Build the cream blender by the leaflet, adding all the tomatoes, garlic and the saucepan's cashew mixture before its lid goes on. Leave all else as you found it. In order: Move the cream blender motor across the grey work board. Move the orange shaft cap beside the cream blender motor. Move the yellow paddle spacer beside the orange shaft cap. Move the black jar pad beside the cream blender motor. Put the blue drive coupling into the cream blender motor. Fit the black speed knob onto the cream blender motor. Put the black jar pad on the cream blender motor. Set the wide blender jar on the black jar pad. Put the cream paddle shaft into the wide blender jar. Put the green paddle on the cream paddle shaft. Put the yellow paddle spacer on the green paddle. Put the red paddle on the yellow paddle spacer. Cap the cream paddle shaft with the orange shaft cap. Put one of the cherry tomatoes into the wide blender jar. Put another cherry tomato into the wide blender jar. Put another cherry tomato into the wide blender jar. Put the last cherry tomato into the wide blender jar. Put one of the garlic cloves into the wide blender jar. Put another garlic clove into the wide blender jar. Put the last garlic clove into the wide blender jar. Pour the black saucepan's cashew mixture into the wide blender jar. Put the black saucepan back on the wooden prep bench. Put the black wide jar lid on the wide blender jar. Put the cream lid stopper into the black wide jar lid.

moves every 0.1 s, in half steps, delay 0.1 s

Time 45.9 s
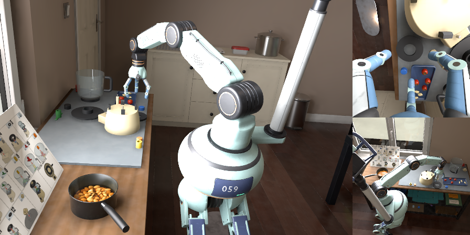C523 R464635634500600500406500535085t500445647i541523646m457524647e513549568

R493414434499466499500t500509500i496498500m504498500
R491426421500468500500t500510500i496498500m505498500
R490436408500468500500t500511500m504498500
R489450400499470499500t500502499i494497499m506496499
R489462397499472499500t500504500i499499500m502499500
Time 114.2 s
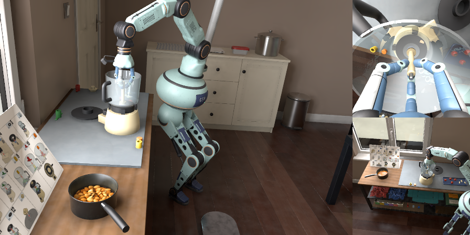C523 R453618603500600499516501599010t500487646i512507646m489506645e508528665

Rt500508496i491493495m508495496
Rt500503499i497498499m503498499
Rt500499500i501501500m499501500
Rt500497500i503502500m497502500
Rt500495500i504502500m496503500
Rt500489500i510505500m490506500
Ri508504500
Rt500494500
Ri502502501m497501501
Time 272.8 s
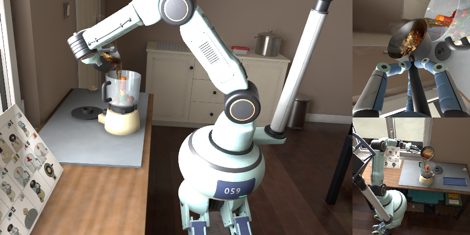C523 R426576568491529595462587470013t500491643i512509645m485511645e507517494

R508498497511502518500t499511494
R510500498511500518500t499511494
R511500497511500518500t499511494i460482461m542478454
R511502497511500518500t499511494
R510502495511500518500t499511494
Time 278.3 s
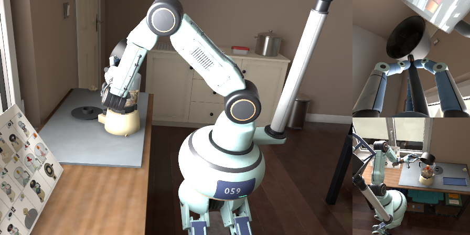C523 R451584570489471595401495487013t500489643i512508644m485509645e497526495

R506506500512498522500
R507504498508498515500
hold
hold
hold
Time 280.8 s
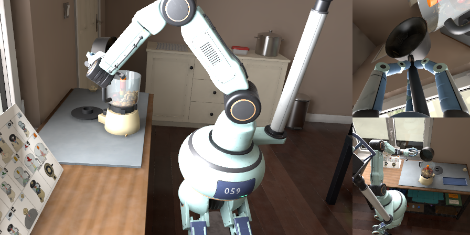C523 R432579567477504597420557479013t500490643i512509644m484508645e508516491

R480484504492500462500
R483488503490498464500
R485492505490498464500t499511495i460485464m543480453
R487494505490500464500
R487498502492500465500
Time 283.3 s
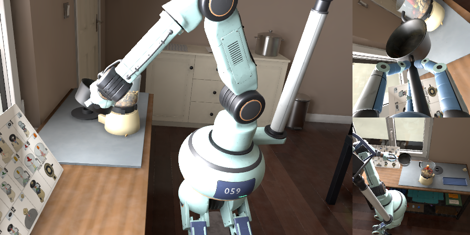C523 R446600503463547580516588456013t500490643i512509644m484509645e529509467

R532552407504486490500
R532552407504484490500
R531550408504484490500
R529552407505484488500t499510495i461484464m543480454
R528552408507486490500t499510495
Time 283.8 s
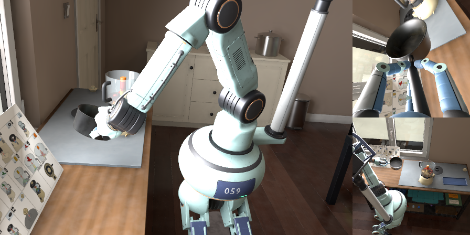C523 R454613480456548576529587461013t500490643i512509644m484509645e530515454

R529552410507488493500t499510495
R531554411505488494500t499510495
R528558411504488493500t499510495
R527564416507486493500t499510495
R527570418508484491500t499510495
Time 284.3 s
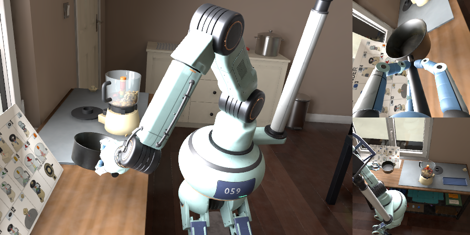C523 R462629453451549572542586471013t500490643i512509644m484509645e530527439

R523572431508482491500t499510495
R518572448508482491500t499510495
R512562467508484494500t499510495
R506546484507488496500t499510495
R503528494506492497500t499510495
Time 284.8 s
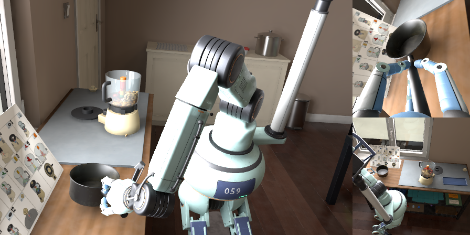C523 R468648436444548568552584484013t500490643i512509644m484509645e531542426

Rt499510495
Rt499510495
Rt499510495
Rt499510495
Rt499510495
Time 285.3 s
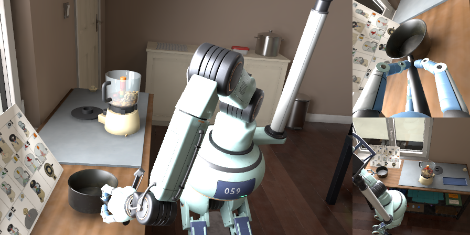C523 R468652435442548566554583488013t500490643i512509644m484509645e531545424

Rt499510495
Rt499510495
Rt499510495m543481454
Rt499510495
Rt499510495
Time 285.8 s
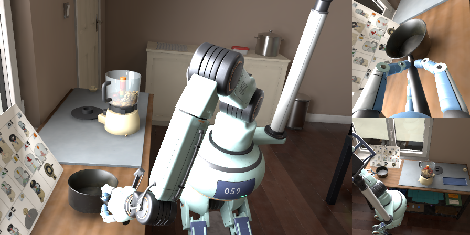C523 R468651435442548566554583488013t500490643i512509644m484509645e531545424

Rt499510495
R501498501500500503500t499510495
Rt499510495
Rt499510495
Rt499510495
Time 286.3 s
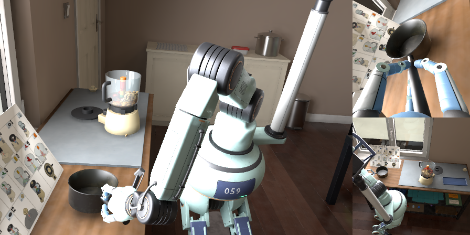C523 R468651436442548566554583487013t500490643i512509644m484509645e531545424

Rt499510495
Rt499510495
Rt499510495
Rt499510495
Rt499510495
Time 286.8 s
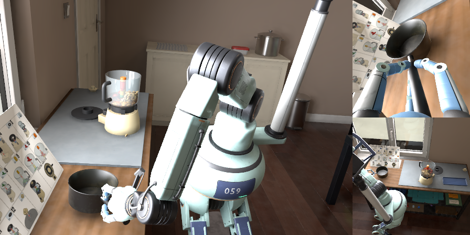C523 R468651436442548566554583487013t500490643i512509644m484509645e531545424

Rt499510495
R501502499503500500500t499510495
R500508497504500496500t499510495
R499514499507500493500t499510495
R500518500508500491500t499510495
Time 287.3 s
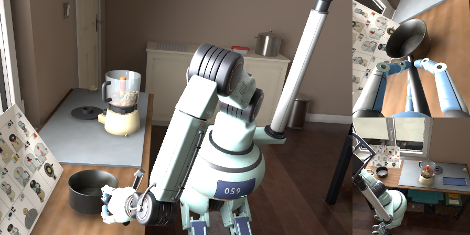C523 R468652435442548566555583488013t500490643i512509644m484509645e531546424

R500520500508502491500t499510495
R501518499508502491500t499510495
R500512497507500496500t499510495
R500506500504500498500t499510495
R500502500t499510495
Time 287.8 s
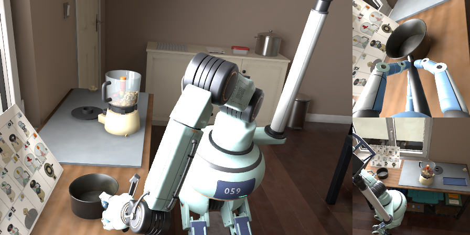C523 R468657435447548570562578492013t500490643i512509644m484509645e528551422

Rt499510495
Rt498510495
Rt498510495
Rt498511495
Rt498511495
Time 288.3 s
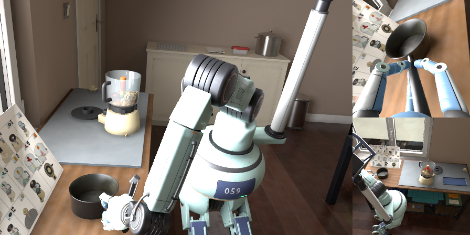C523 R468657435448548571562578493013t500490643i512509644m485509645e528551422

R500498500501500501500t498510495
Rt498511495
Rt498510495
Rt498510495
Rt498510495
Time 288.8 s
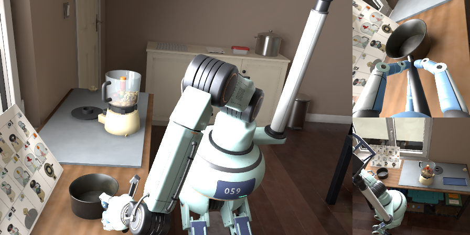C523 R468657435447547571561579493013t500490643i512509644m484509645e528552422

R500500500500500500500t499505497i477490485m527488481
Rt500500501i499500500m501500500
Rt500498500i501501500m499501500
Rt500496500i503502500m497502500
Rt500487501i509505500m492505500
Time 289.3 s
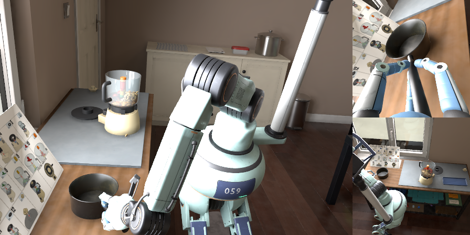C523 R468657435448548571561579493016t500488644i513509645m482510646e528551422

Rt500473502i521511501m481511500
Rt500478503i519510502m485509501
Ri512506501m491505500
Rt500496501
hold
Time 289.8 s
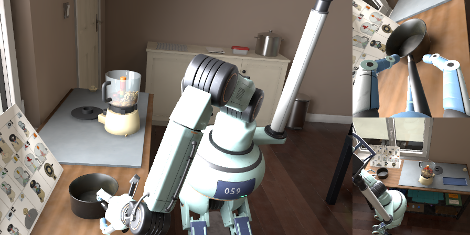C523 R468657435447548571561579493060t500463646i532520646m466519646e528551422

Rt500499500
hold
hold
Ri501500500
hold
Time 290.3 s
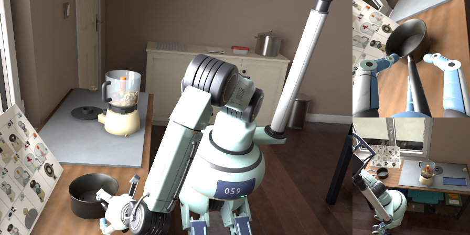C523 R468657435447548571561579493061t500461646i533520646m466519646e528551422

R500502500499500499500
hold
hold
hold
hold
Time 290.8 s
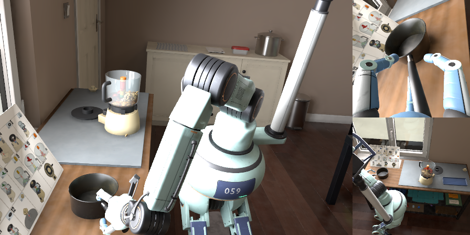C523 R468658435448548570562578492062t500461646i534520646m466519646e528551422

hold
hold
hold
hold
hold
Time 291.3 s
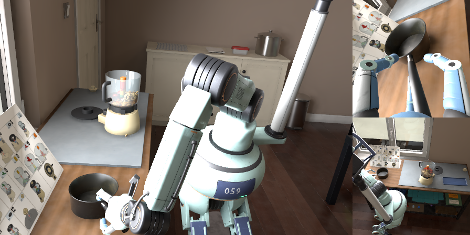C523 R468658435448548570562578492062t500461646i534520646m466519646e528551422

hold
hold
hold
hold
hold
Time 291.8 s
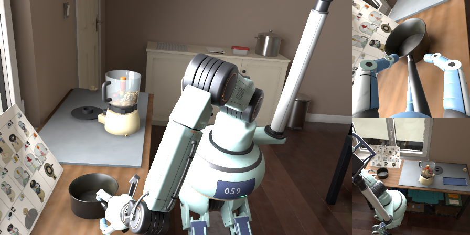C523 R468658435448548570562578492062t500461646i534520646m466519646e528551422

hold
hold
hold
hold
hold
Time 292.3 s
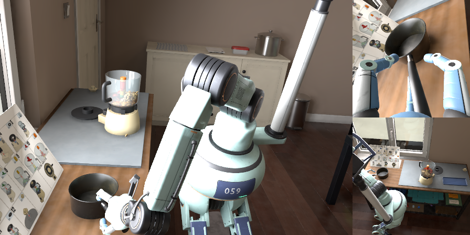C523 R468658435448548570562578492062t500461646i534520646m466519646e528551422

hold
hold
hold
hold
hold
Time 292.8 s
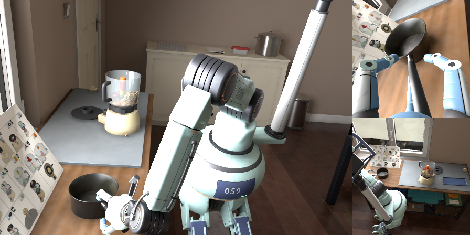C523 R468658435448548570562578492062t500461646i534520646m466519646e528551422

hold
hold
hold
hold
hold
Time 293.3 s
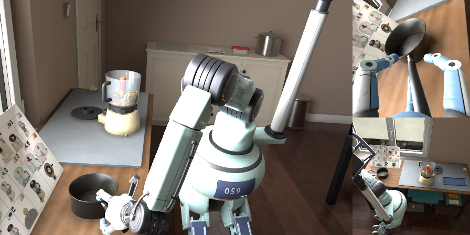C523 R468658435448548570562578492062t500461646i534520646m466519646e528551422

hold
hold
hold
hold
hold
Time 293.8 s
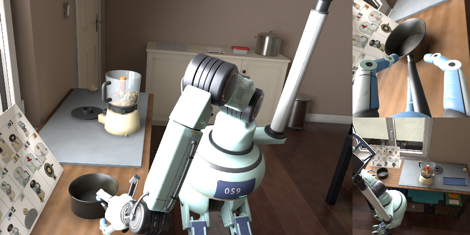C523 R468658435448548570562578492062t500461646i534520646m466519646e528551422

hold
hold
hold
hold
hold
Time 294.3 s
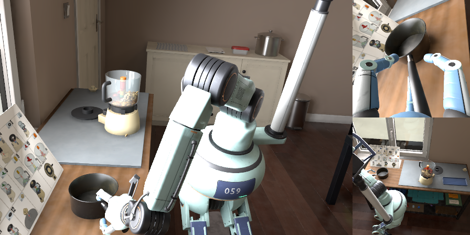C523 R468658435448548570562578492062t500461646i534520646m466519646e528551422

hold
hold
hold
hold
hold
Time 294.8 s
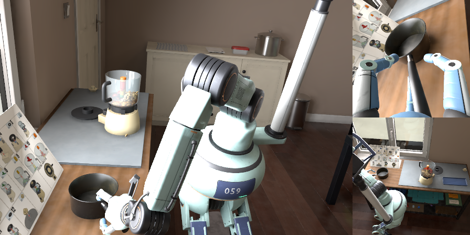C523 R468658435448548570562578492062t500461646i534520646m466519646e528551422

hold
hold
hold
R500484500t500496500i503501500m497502500
R499464499
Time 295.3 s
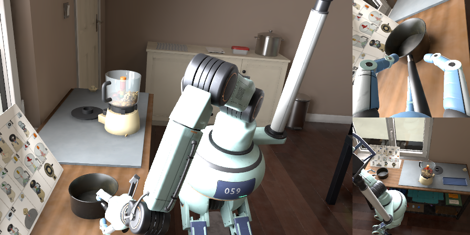C523 R468658435448548570562578492062t500461646i534520646m466519646e528551422

R497442500
R499432501t500506500i495497500m505497500
R500440503499504499500t500512500i490494500m510494500
R499456504494510497500
R498468517488518495500t500512500i490495500m510495500
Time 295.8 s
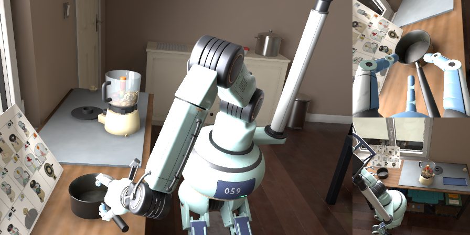C523 R468645435448549570562578492062t500461646i534519646m466520646e531540427

R497474533487526493500t500504500i496498500m504498500
R494482557484532494500t500509497i488493496m512493496
R491494577481532494500t500504500i497498500m503498500
R492502591481530496500i497498501m502499501
R494510598483528498500t500505499i493496498m506496498
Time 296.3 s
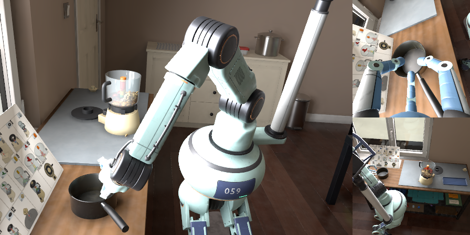C523 R467638445466560573562572469032t500476645i520512645m480512645e527531437

R495514596482528499500t500520490i475485485m525485485
R494514595482532499500t500505499i494497498m506497498
R494514595480532501500t500494503i508505504m493504504
R494516595482532502500
R494514595482532502500t500492503
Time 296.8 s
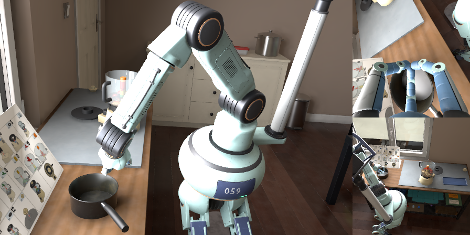C523 R466642473489574566548562438010t500485644i510506642m489506642e518525451

R494514595480532504500t500497501
R494514595480530506500
R494516595482530508500
R495516596483532509500
R494516598483532509500
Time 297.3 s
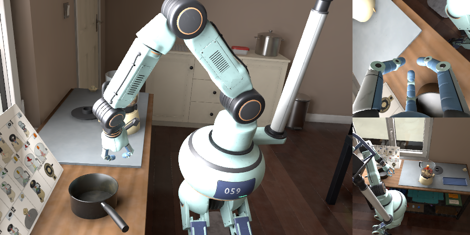C523 R465646496503584554527552419029t500477647i520511646m481511646e510521468

R495514596485532510500
R495514596485532513500
R495516596485530513500
R495516596488530513500
R497516598488532513500
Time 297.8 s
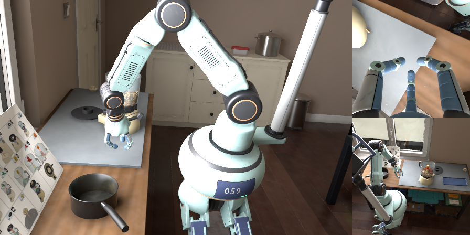C523 R463651524508593537493537407029t500477647i520511646m481511646e503521489

R497516598488532516500
R497516598489532517500
R496516595489532517500
R496516595492532517500
R496516595494530519500
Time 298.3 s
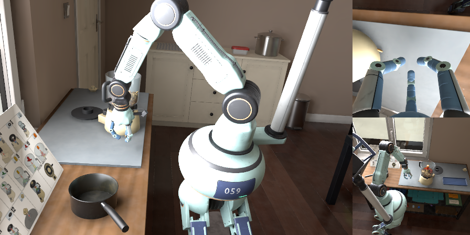C523 R462656550504597523461523411029t500477647i520511646m481511646e501523511

R498514588495528517500
R500512579496526516500
R499510559498520511500
R499506540499512510500
R499504518500506506500
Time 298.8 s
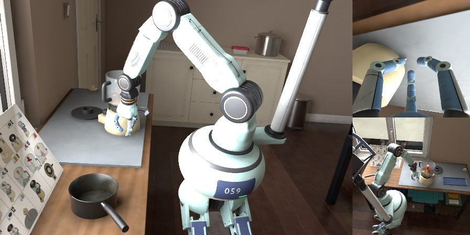C523 R461660572495598518438511423029t500477647i520511646m481511646e502528528

hold
hold
hold
hold
hold
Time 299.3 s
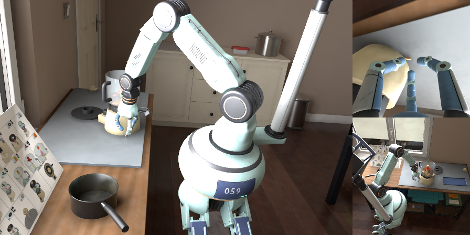C523 R461660574493598518435510424029t500477647i520511646m481511646e503528530

hold
hold
hold
hold
hold
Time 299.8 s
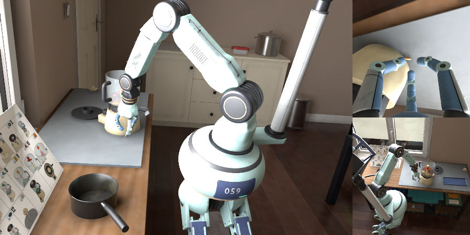C523 R461660574493598518435510424029t500477647i520511646m481511646e502528530

hold
hold
hold
hold
hold
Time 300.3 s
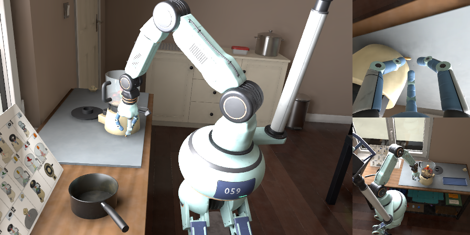C523 R461660574493598518435510424029t500477647i520511646m481511646e502528530

hold
hold
hold
hold
hold
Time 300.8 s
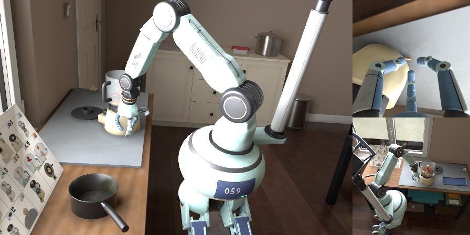C523 R461660574493598518435510424029t500477647i520511646m481511646e502528530

hold
R499510504499500499500t500502499i498499499m502499499
R499522510499502499500t500508497i490494496m509495496
R499526510t500504499i496497499m504498499
R499522507t500509497i489494495m511494495
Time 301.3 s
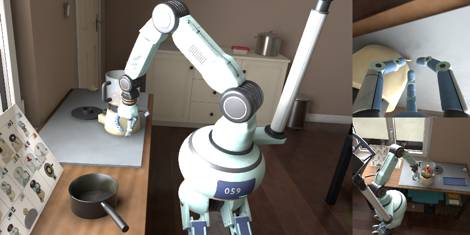C523 R461663575494598518435510425024t500479646i517510645m483510645e501530531

R500518503t500496502i505503503m496503503
R500516500
R500510500
Ri503502501
hold
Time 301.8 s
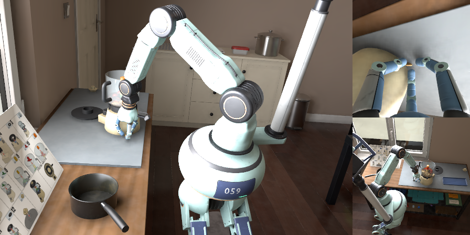C523 R461667576494598518435509425023t500480646i517510646m484510646e499533533

Rm499500500
hold
hold
hold
hold
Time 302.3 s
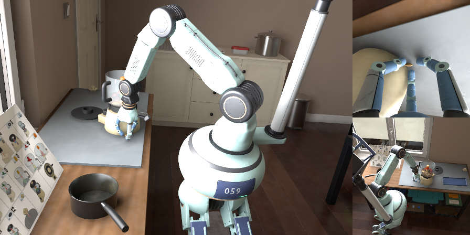C523 R461667576494598518435509425027t500478647i518511647m482511647e500533533

hold
hold
hold
hold
hold
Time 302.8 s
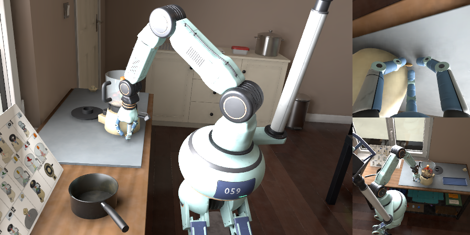C523 R461667576494598518435509425027t500478647i518511647m482511647e500533533

hold
hold
hold
hold
hold
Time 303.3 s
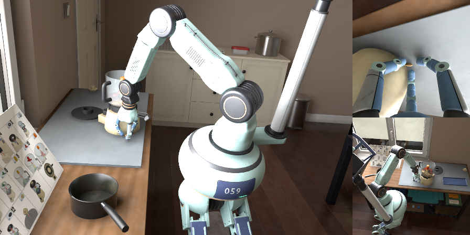C523 R461667576494598518435509425027t500478647i518511647m482511647e500533533

hold
hold
hold
hold
hold
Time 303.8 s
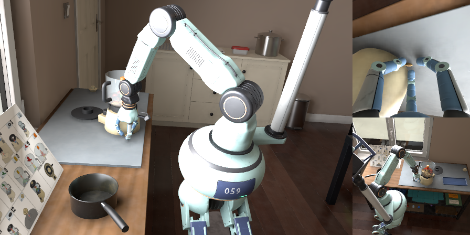C523 R461667576494598518435509425027t500478647i518511647m482511647e500533533

hold
hold
hold
hold
hold
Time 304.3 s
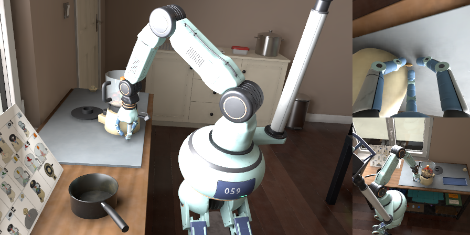C523 R461667576494598518435509425027t500478647i518511647m482511647e500533533

hold
hold
hold
hold
hold
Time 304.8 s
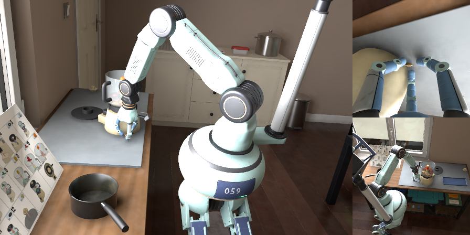C523 R461667576494598518435509425027t500478647i518511647m482511647e500533533

hold
hold
hold
hold
hold
